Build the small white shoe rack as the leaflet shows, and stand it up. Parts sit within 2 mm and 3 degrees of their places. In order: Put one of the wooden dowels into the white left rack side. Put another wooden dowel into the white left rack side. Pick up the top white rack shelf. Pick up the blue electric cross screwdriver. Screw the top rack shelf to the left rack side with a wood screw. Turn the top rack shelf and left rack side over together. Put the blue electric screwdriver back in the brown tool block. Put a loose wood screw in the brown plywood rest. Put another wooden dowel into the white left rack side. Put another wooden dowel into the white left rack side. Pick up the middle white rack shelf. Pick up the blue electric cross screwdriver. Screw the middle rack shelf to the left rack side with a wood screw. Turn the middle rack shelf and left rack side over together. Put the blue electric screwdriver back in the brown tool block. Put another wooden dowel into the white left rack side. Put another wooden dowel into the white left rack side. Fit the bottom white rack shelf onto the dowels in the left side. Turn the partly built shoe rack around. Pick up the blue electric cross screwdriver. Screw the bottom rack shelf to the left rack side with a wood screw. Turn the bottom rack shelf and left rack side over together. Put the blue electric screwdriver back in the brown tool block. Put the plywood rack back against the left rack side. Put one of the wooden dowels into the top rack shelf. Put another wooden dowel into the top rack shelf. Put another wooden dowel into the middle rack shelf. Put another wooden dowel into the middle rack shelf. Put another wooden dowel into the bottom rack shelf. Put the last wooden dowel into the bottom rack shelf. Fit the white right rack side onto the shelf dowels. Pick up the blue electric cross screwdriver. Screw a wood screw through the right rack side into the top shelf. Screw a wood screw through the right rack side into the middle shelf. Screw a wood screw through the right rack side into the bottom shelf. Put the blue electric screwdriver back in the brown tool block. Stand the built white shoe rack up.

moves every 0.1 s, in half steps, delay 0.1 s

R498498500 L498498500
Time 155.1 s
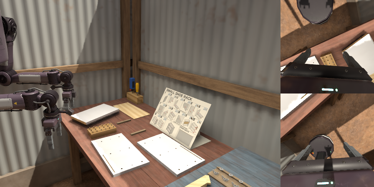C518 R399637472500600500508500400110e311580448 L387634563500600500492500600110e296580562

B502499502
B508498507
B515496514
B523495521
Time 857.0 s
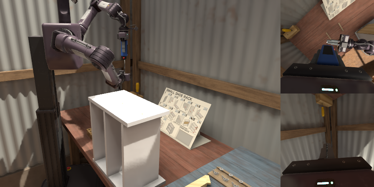C518 R471589625512508599401500512002e454540495 L471548624502600499487499401042e416466679

hold
hold
hold
R496502499
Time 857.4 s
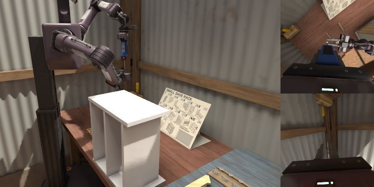C518 R471588625512508599401501512020e454539495 L471549624502600499487500401042e416466679

R493500481e485504482
R490496459e468502460
R490494445e463494455
R490494445
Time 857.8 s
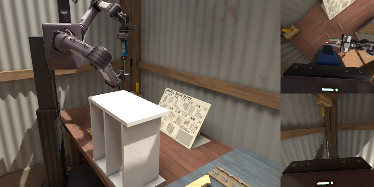C518 R470588619513508599401501513020e448539487 L471549624502600499487500401042e416466679

R492496457
R494498471 L498496502
R496498484
hold
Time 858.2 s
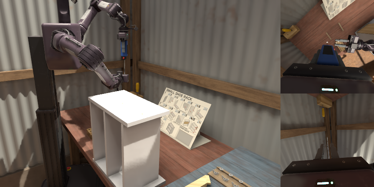C518 R469588610513508599401500513020e443537482 L471549624502600499487500401042e416466679

hold
hold
R498474498488500502500 L494488501
R498452488472500502500 L492478501
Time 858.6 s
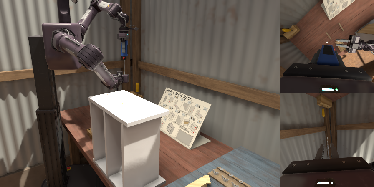C518 R469588610512508599401500512020e443537482 L471549624502600499487500401042e416466679

R506454457458500504500 L492474501500498498500
R516468425450498507500 L494476501
R526482399445498508500 L496478501
R532496384441500508500 L498480500
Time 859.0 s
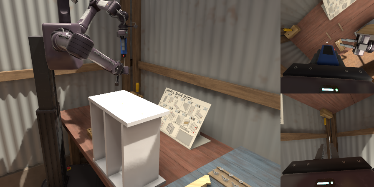C518 R472578598511540591401501512020e429521471 L470544624503600499488500401042e414465678

R536500378439500508500e475460491 L500480500
R536496378437500509500e498454502 L498478502
R534482382437500509500e518448516 L499478504
R531466385437500509500e532440528 L497480505
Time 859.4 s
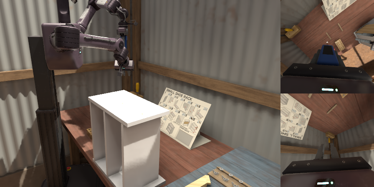C518 R480578571508576564401500512020e426513470 L471540624503600499488500401042e412463677

R527448391437500509500e542424543 L494478503
R524434398437500509500e544408556 L496478503
R521422404437500509500e537382576 L496486503
R517418417441500508500e522370590
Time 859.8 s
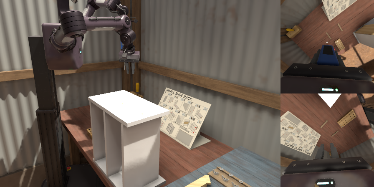C518 R486566547502597524401500512020e433494480 L471536624503600499488500401042e411462676

R510442452460500503500e512412569
R502478486e507466533
hold
hold
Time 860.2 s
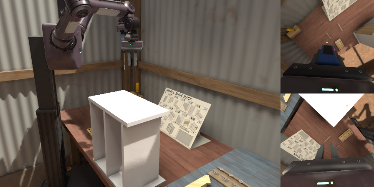C518 R488557539500600501401500512020e433483488 L470536625502600499488500401042e411462676

hold
hold
L497498505
L497500508
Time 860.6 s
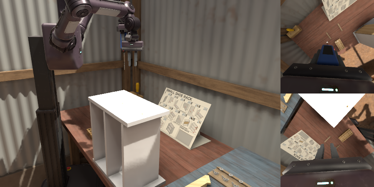C518 R488557538500600501401500512020e433482488 L471536624502600500488500401042e411462676

hold
hold
hold
hold
B500498501
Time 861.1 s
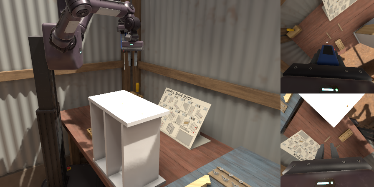C518 R488557538500600501401500512020e433482488 L471536625502600499488500401042e411462676

B499494502
B499490503
B498485505
B498481506
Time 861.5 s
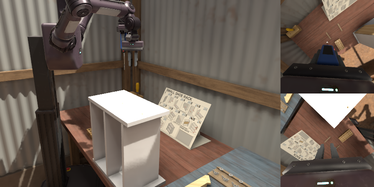C518 R489557537500600500401500511020e434482486 L470536623502600499489499401042e410462674

B497476508
B496472509
B496468511
B496465512
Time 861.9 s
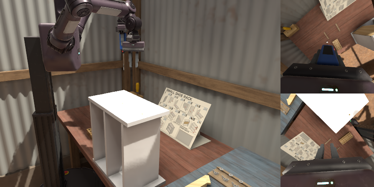C518 R491557527500600501400500508020e437482474 L470536613503600499492500400042e408462662

B496461513
B495458514
B495455515
B494452516
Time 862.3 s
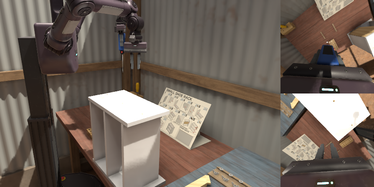C518 R493557516500600501400500505020e441482463 L469536601503600499496500400042e406462650

B494448517
B494446518
B494444519
B494442519
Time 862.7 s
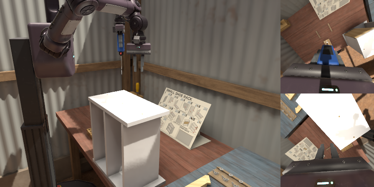C518 R498557497500600501400500499020e451482440 L469536580503600500502500400042e403462623

B493440520
B493439520
B493439520
B494438521
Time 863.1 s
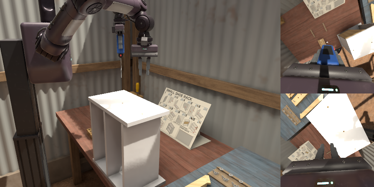C518 R505557478500600501400500493020e461482418 L471536559503600500508500400042e402462598

B493437521
B493437521
B493438521
B494438521
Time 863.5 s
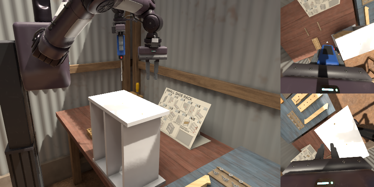C518 R512557461500600501401500487020e470482402 L473536541503600500513500401042e402462579

B493439520
B493440520
B494442519
B494444519
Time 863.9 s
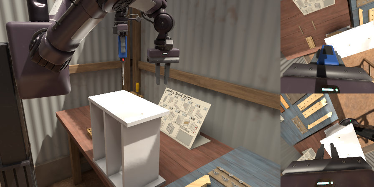C518 R522557441500600501402500480020e485482377 L477536518503600500520500402042e404462548

B494446518
B494448517
B494451516
B495454516
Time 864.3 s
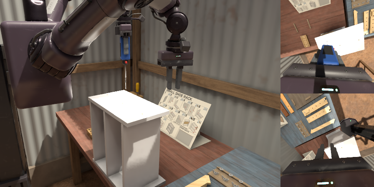C518 R529557428500600501403500475020e495482364 L482536503502600500525500403042e406462532

B495457515
B495461513
B496464512
B497468511
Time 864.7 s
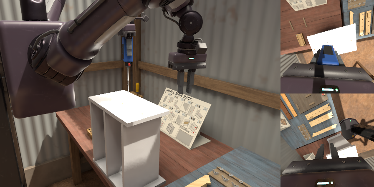C518 R537557416500600501404500471020e507482348 L486536488502600501529500404042e410462511

B497472509
B497476508
B497480507
B498484505
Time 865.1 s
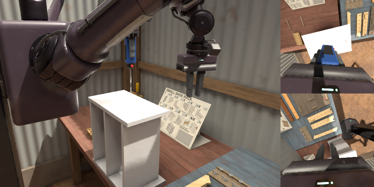C518 R542557410500600501405500469020e512482342 L489536480502600501532500405042e412462503

B499489503
B499494502
hold
hold
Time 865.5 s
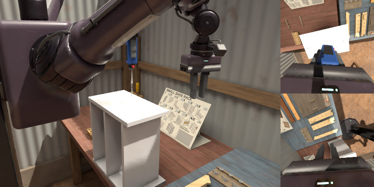C518 R543557407500600501405500468020e515482338 L490536477502600501533500405042e413462498

hold
hold
hold
hold
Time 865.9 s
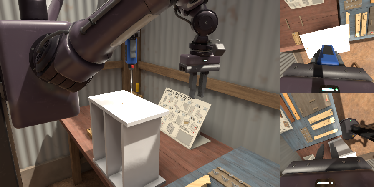C518 R543557408500600501405500468020e515482338 L489536478503600500533500405042e413462498

R498492498 L496492499
R496478501e503480506 L496478501e504482497
R494462503e503462506 L496460503e506464497
R494452501e501454508 L496450501e506456497
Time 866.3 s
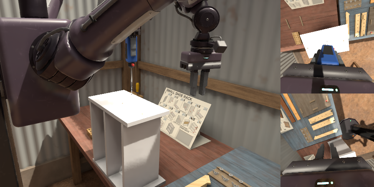C518 R543554407500600501405500468020e515481338 L490533477502600501533500405042e413461498

R496450499e501456508 L494448499e503456495
R496454501e503458508 L496452499e503458495
R496464501e503460508 L496462501e506462499
R496478501e505468505 L498476500e509470505
